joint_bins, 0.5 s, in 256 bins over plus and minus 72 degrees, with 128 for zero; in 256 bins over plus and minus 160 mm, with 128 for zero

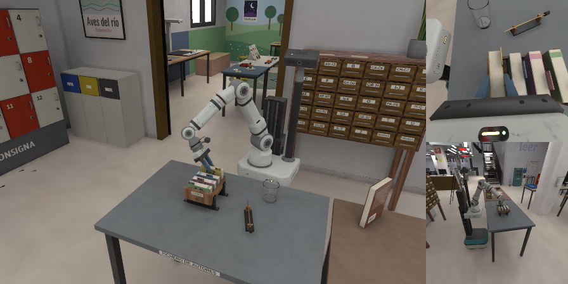R joints 30 24 104 29 78 -140, 487 -121 147, -8 59 -80, 99 12 0, 29. Torso joints 461. Base. Camera 1619 547 926, -78 -45 -43, -51 86 1

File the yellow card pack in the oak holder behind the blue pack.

128 130 129 128 125 126 61 128 128 128 128
